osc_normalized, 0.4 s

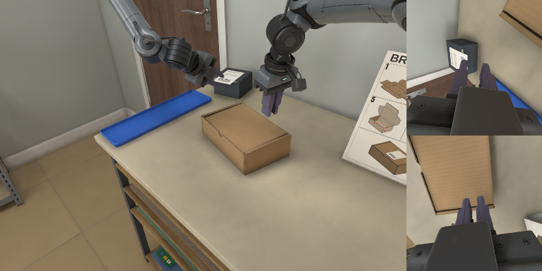R 381 -12 151, 4 17 -98, 97 -23 0, 12. L 437 243 147, 75 7 -65, -66 3 -75, 24. Base. Camera -200 -417 560, 53 63 -57, 72 -68 -8

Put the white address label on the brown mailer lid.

[-0.001, -0.005, 0.001, 0.000, 0.000, 0.000, 0.74, 0.272, 0.326, -0.178, -0.007, -0.548, 0.164, 0.49, 0.000, 0.000, 0.000]
